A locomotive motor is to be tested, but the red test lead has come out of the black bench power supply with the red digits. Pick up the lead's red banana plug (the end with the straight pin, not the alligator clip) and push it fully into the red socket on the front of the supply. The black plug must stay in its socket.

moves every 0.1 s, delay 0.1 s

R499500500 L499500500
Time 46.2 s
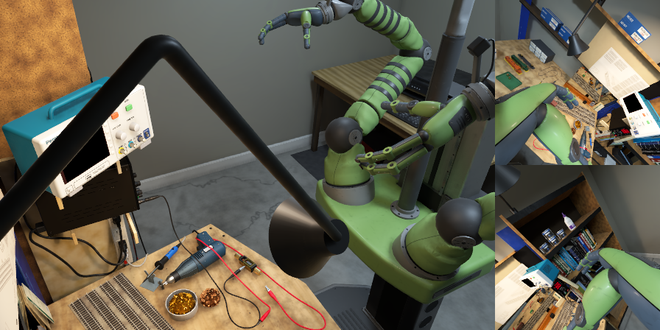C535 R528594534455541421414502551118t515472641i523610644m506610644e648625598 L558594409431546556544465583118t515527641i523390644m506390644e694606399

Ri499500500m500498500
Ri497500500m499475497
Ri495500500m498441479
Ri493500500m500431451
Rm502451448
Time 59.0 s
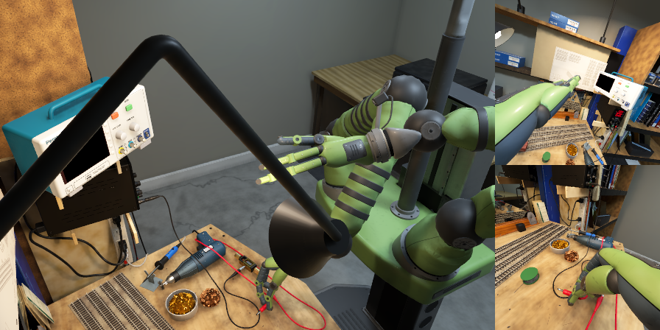C535 R514724417474591467422500563000t516534646i515553644m506535576e593607472 L527622426439561550573520565031t563378585i527338612m504326619e675592402

R499498503t499506499i501494498
R497497505499500500500m500500496
R493494509498501499500
R488491515496502497500t498506500m500500496
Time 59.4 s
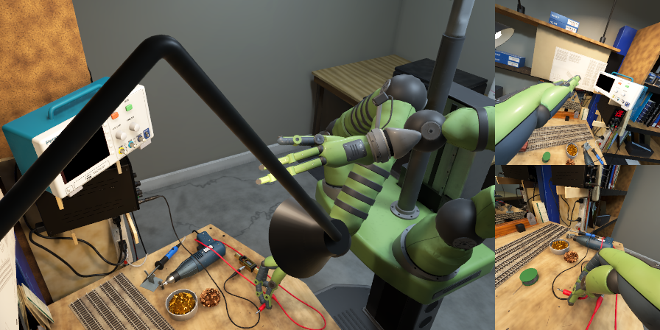C535 R513723418474590466422501563000t517534646i516553644m507535575e593606473 L527622426439561550573520565031t563378585i527338612m504326619e675592402

R482486522495504496500 L499500503
R476482528493505494500 L495502505499502500500
R471479533492505494500 L490506508497504500500
R468477537490506493500 L483511512496507501500
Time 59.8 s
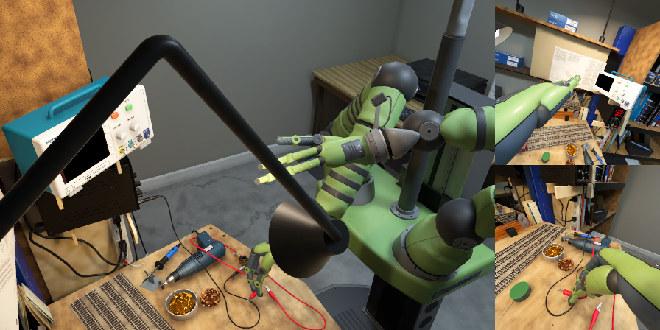C535 R505717427478589460426511566000t516534646i516553644m506535574e586598480 L526623427440562551575521563031t563378585i527338612m504326619e673591402

R466475539490506492500 L476516516494509502500
R465474540489506492500 L468522521492512502500
R466476538490506493500 L465525523490513503500
R470479534491506494500e465480544 L467526522490513503500
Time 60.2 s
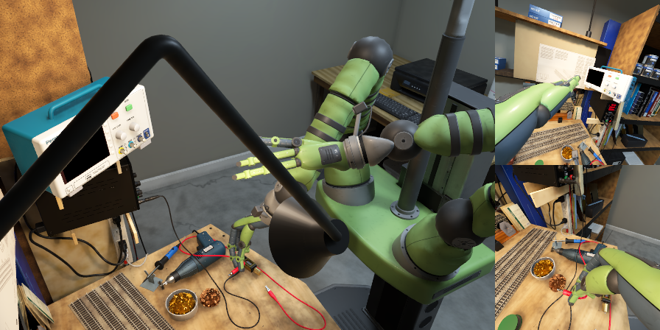C535 R493708440483585450433527569000t516534646i516553644m506535574e573588495 L515630434446565553582528550031t563378585i527338612m504326619e660586403

R475481529492505494500e467484542 L470525520491511503500
R474480530492505494500e467486546 L470526521490511504500
R471478534491505493500 L466530521488512506500
R467476538490506493500 L465533522485512507500
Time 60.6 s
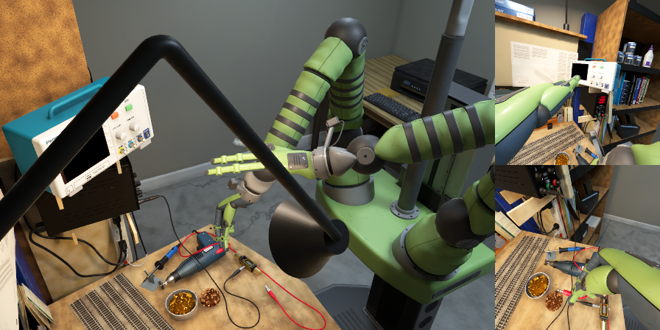C535 R483701451486580442440540570000t516534646i516553644m506535574e561583512 L504641441450570552587538533031t563378585i527338612m504326619e642581407

R465474540490506492500 L465535522484512508500
R466474540490506492500 L468534521483511509500
R466474540489507492500 L470533518483510510500
R466475539489507493500 L473531516482509510500
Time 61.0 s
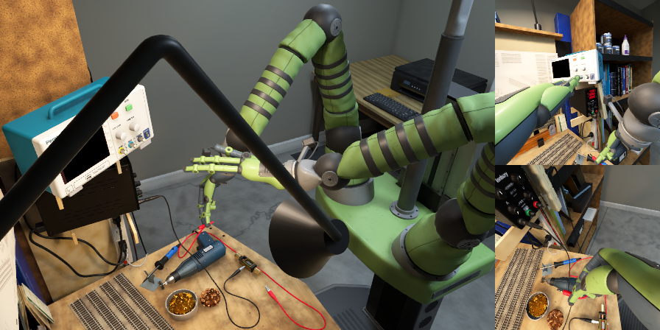C535 R471692465489573433451554568000t516534646i516553644m506535574e551581534 L491654448449574544585551511031t563378585i527338612m504326619e622581408

R466475538489506493500 L476530514482509510500
R466476537490506493500t500506499i500494498m500500496 L478527513482508511500
R466478534490506492500 L478524512483507511500
R467481529491505493500 L476520512485506510500
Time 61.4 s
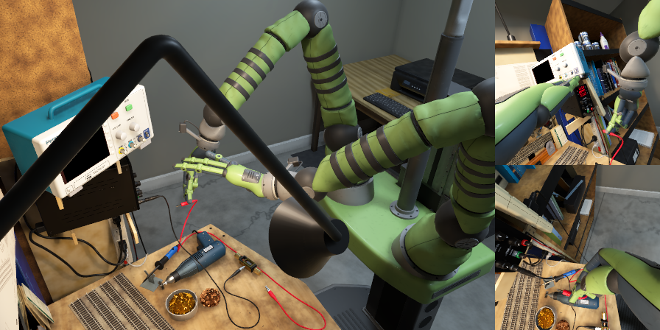C535 R458683478489565425462567564000t516534646i515553644m506535573e546582548 L482664452443576532577562489031t563378585i527338612m504326619e607583411

R469483524492504494500 L472516513487506508500
R473487517494504496500m501500496 L467512514490504507500
R477491512495503497500 L464508515492503505500
R484494507496502497500 L465504514495502503500
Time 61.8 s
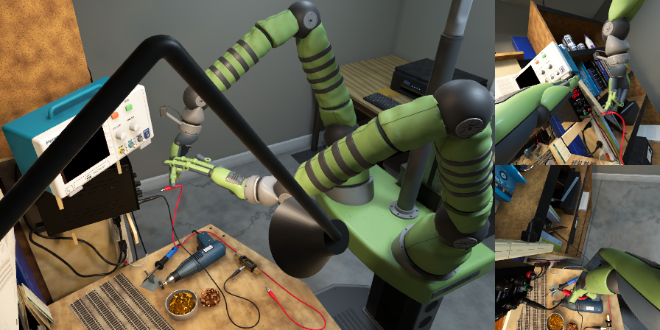C535 R447678485489559420469575559000t517535646i515553644m507535572e541584551 L470670457438575525571567476031t563378585i527338612m504326619e593586416

R489496504 L468501513497501502500
R495498502499501499500 L475500510
L483499507
L491499503
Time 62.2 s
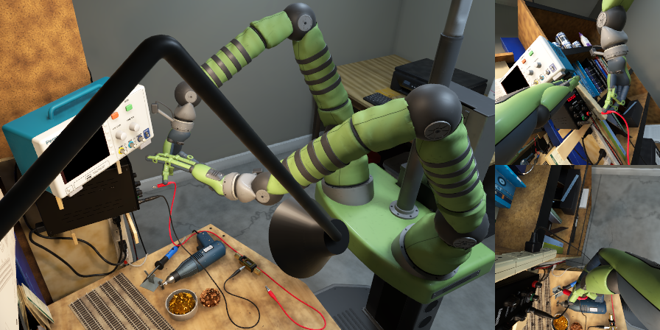C535 R444677486489557419472577558000t517535646i515554644m507535572e539585550 L459670461438574524569567473031t563378585i527338612m504326619e585590420

hold
hold
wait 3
R502498499t498505500m500500496 L502499499
R502498498 L503499498
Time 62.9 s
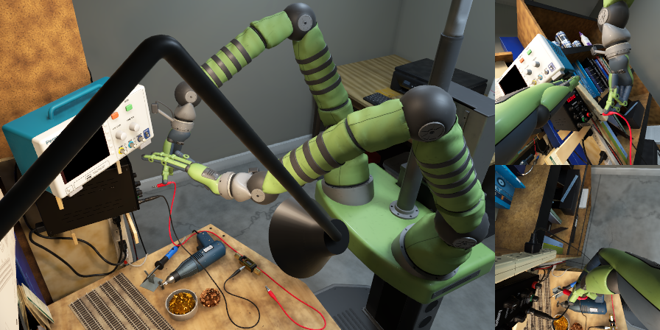C535 R444677486489557419472576558000t517535646i515554644m507535572e539585550 L458670461437574524569567473031t563378585i527338612m504326619e584590420

hold
R502499499
hold
hold
hold
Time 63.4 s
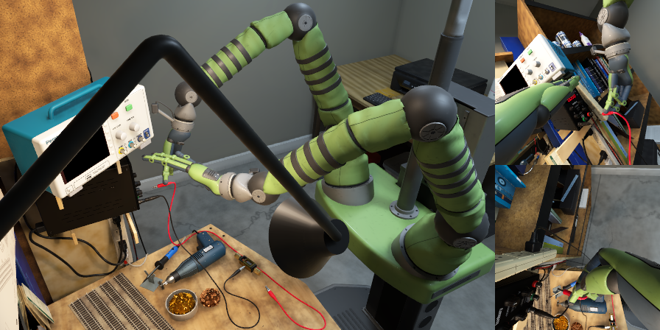C535 R444677486489557419471576558000t516534646i515553644m506534570e539585550 L458670461437574524569567473031t563378585i527338612m504326619e584590420

R501498499 L496496501
R500498499500499500500 L490493504
R498498498 L482490507
R496498499500498499500 L477488509
R495498498500497499500t499505499i500495498m500501497 L474488510
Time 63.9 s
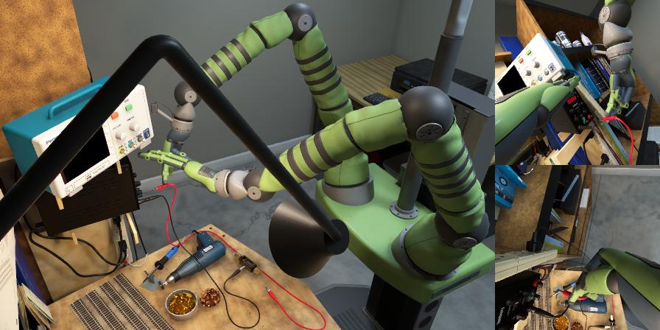C535 R443676485490557419471576558000t516537646i515550643m506534570e538585550 L454668462437574524569567473031t563378585i527338612m504326619e581592421

R494497498501497499500t499506499i501494498 L473489511
R495497497t499500499i500497501m500499511 L479494509500500500500
hold
Ri500496501 L498499501
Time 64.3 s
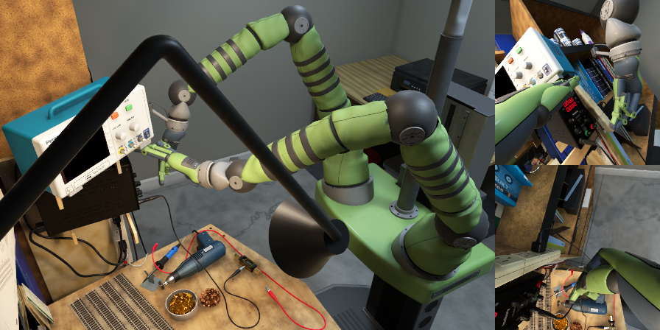C535 R441676485493558419470576557000t516537645i515550644m506534573e536586548 L444665466438575524570566473031t563378585i527338612m504326619e576595423

Rt499501500i500498499
Rt499505500i501495498m500501500
Rm500501497
hold
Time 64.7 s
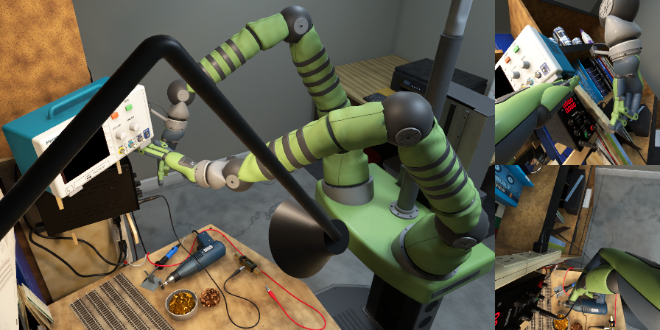C535 R441676485493558419470576557000t517538646i515549644m506533578e536586548 L444665466438575524570567473031t563378585i527338612m504326619e576595423

Ri500495498m501501497
R502500501500501499500m501501497 L503500499
R502502502500502498500t499503499m500500497 L506502498
R503505505499503496500t499502499i501496498m500500498 L510504496
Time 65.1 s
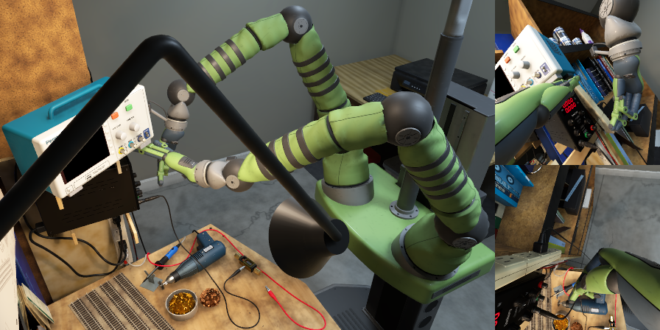C535 R441676485493558419471577557000t517538646i515549644m507533576e536586548 L444665466438574524570567473031t563378585i527338612m504326619e576595423

R504508507498505493500t498499500i500498499m500500501 L515506494
R506512511497508490500t499493501i500503500m500500503 L520506492
R507515513497510487500t499495500i499500500 L523505491
R507518516497511485500t499491500i500505500m500500503 L524504491
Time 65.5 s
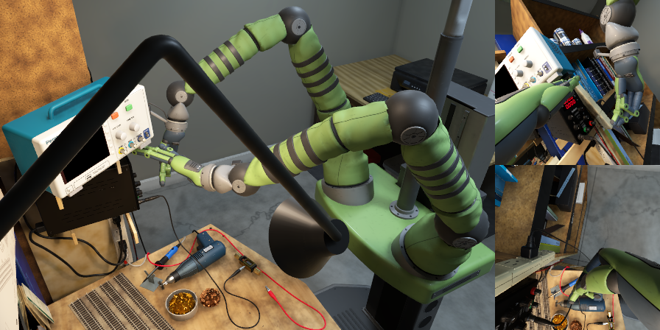C535 R442679488492557418483580557000t517535646i515550644m506532578e534587548 L449668464437574524569567473031t563378585i527338612m504326619e580593421

R507519517496512484500t498496500i500501500 L523502492
R507520518496512484500t498491500i500506500m500501502 L519502493
R508520518496512484500t498496500i500501500 L515501495
R507520517496512484500t498492500i500505500 L509501497
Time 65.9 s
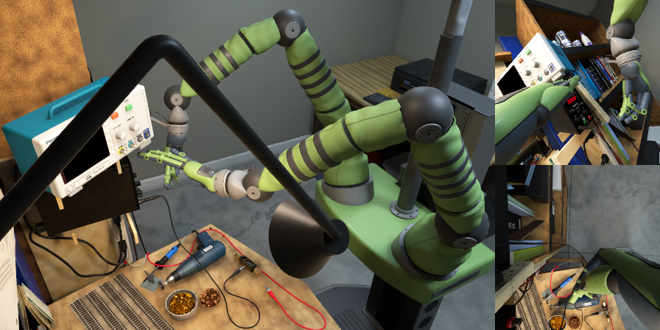C535 R444687494491554416508584554000t517532646i515554644m506532579e530590549 L457669461437574524569567473031t563378585i527338612m504326619e584590419

R505519515496512483500t498496500i500501500
R502518512496513483500t499492500i500504500
R500518509496512484500
R498518506496512484500 L502499500
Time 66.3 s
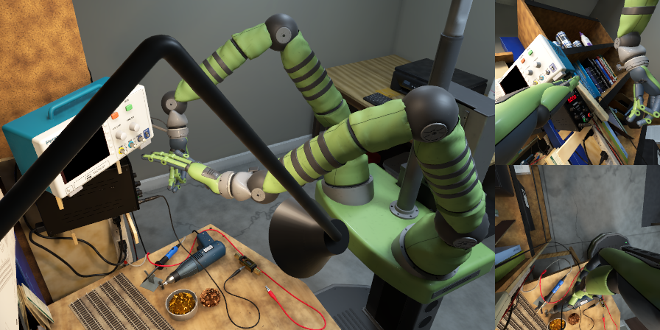C535 R445694499489552415534582546000t517529646i515557644m506532579e524594548 L458669461438574524569567473031t563378585i527338612m504326619e585590419

R497517504496512484500t498495500
R495517503496513484500
R495517503496513484500m500502501
R495517502496512484500
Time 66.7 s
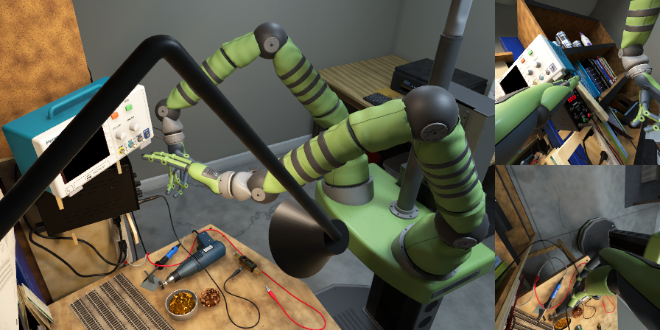C535 R443701501486550415556575534004t517526646i515559644m506532580e516600546 L458669461438574524570567473031t563378585i527338612m504326619e585590419

R495516503496512484500
R495516502496512484500
R495516502496512484500m500501501
R496517502496512483500
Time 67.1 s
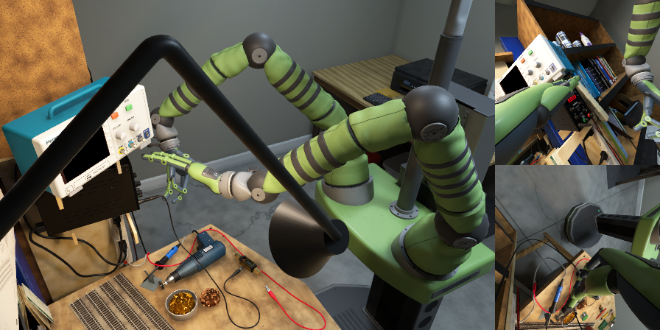C535 R441707502482549414575563520005t516526647i515559644m506532580e509607545 L458669461438574524570567473031t563378585i527338612m504326619e585590419

R495516503496513483500
R495516502496513484500t499498499
R495517501496513484500m500502501
R495518499496512484500
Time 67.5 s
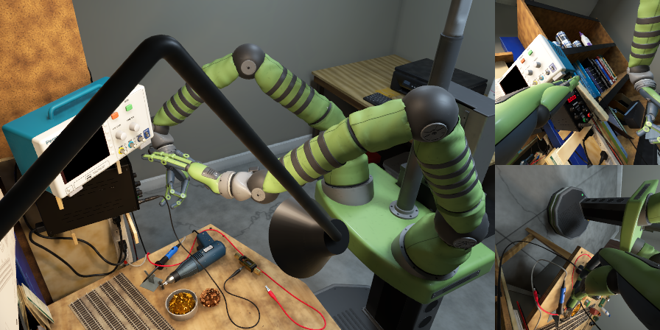C535 R438713503479549415589546504004t517527646i515559644m506532580e502615545 L458669461438574524570567473031t563378585i527338612m504326619e585590419

R495521497496512484500
R495523494496512484500
R495525491496513484500
R494527489496513484500
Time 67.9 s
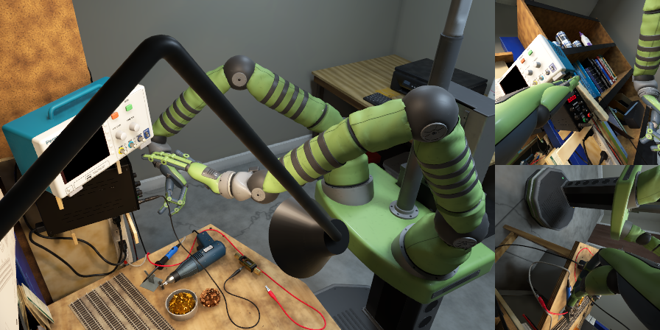C535 R436722502476549416596527488003t517528646i515559644m506533580e495625546 L458669461438574524570567473031t563378585i527338612m504326619e585590419

R494527487496512485500
R495525488496511487500
R496521490497509489500
R498515493497507491500
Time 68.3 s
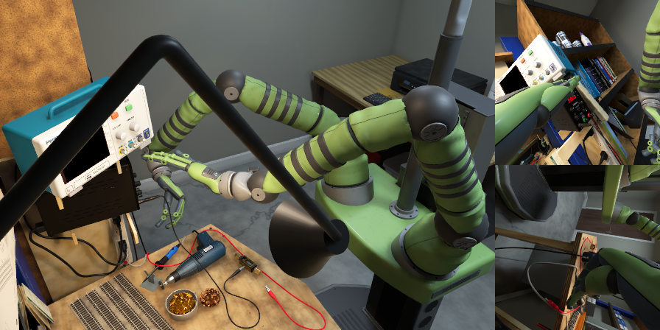C535 R433732498473550418596508473003t517528646i515559644m506533580e490635545 L458669461438574524570567473031t563378585i527338612m504326619e585590419

R499510494498505494500
Rm500501502
hold
hold
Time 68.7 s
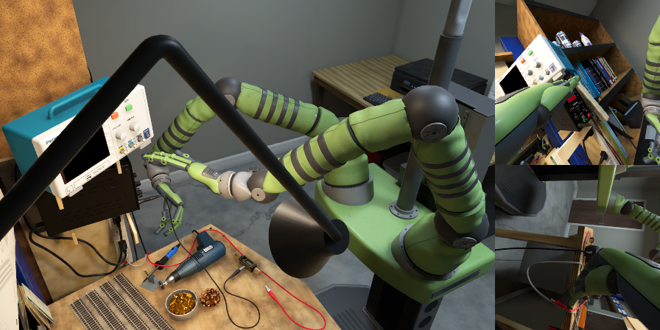C535 R432736496472550418595500467003t517528646i515559644m506533581e489638545 L458669461438574524570567473031t563378585i527338612m504326619e585590419

R500501498499499501500m500501501
R498504496497497502500
R494510493493494503500
R491514491490492504500
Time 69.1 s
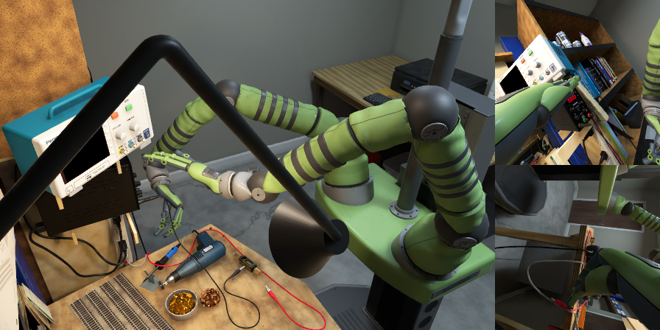C535 R431737495474546415596501471003t517528646i515559644m506533581e487642545 L458669461438574524570567473031t563378585i527338612m504326619e585590419

R490517488488490505500
R489518487488490506500
R489517486488490507500
R488516486489491506500
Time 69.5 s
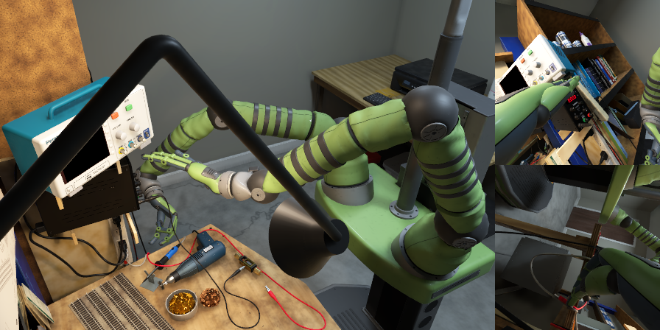C535 R427743490483532407598504483003t517528646i515559644m506533581e483660545 L458669461438574524570567473031t563378585i527338612m504326619e585590419

R489512485492493504500
R490508485494496503500
R493504487
R495502491
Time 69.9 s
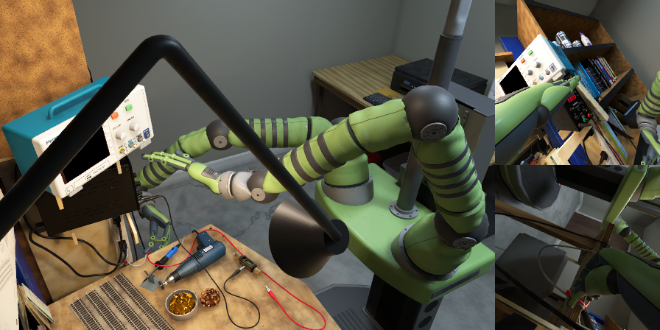C535 R423747484488523403599507489003t517528646i515559644m506533581e482676543 L458669461438574524570567473031t563378585i527338612m504326619e585590419

hold
hold
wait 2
R502498498
R503497496
